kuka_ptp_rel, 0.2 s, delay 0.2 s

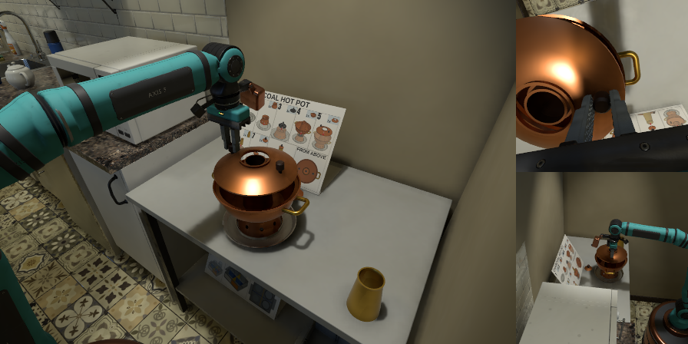R joints -7 3 87 0 90 -5, 682 78 254, 0 0 -100, -21 98 0, 21. Base. Camera 295 -512 666, 51 63 -58, 76 -65 -5

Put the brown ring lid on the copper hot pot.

PTP_REL {A1 -0.22, A2 -0.09, A3 1.94, A4 -0.55, A5 -1.83, A6 -0.24}
GRIP(0.0)
